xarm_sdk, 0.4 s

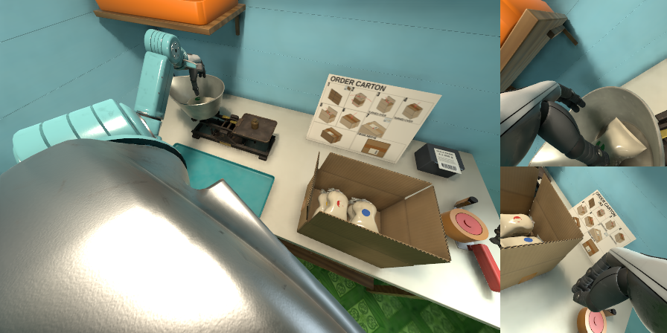R 556 -264 240, 0 0 -100, 63 78 0, 0, tips 13 39 123, 22 48 125, 4 49 125. L 364 673 276, 13 12 -98, -73 -66 -17, 83, tips 15 2 125, 21 -95 125, 4 -96 125. Base. Head 49 56. Camera 87 53 641, 37 42 -83, 75 -66 0
right.set_servo_cartesian([556.0, -264.5, 239.5, 179.9, 0.0, 141.0])
right.set_gripper_position(0)
right.move_thumb(13.1, 39.4, 123.3)
right.move_index(21.8, 47.6, 124.7)
right.move_middle(4.2, 49.4, 124.7)
left.set_servo_cartesian([364.2, 673.0, 275.7, -169.9, 0.3, -48.0])
left.set_gripper_position(737)
left.move_thumb(15.3, 2.5, 124.6)
left.move_index(21.0, -95.3, 125.3)
left.move_middle(3.8, -96.2, 125.2)
base.move(0.0, 0.0, 0.0)
head.move(48.7, 56.1)

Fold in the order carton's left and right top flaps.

right.set_servo_cartesian([554.5, -264.0, 239.4, 179.9, 0.0, 141.3])
right.move_thumb(14.2, 41.6, 123.0)
right.move_index(21.7, 50.5, 124.7)
right.move_middle(4.3, 48.6, 124.2)
left.set_servo_cartesian([395.7, 556.3, 293.8, -172.0, 2.5, -76.3])
left.set_gripper_position(850)
left.move_thumb(15.4, 12.7, 122.6)
left.move_index(21.0, -105.7, 124.4)
left.move_middle(3.8, -105.9, 125.1)
base.move(0.2, -0.1, 0.0)
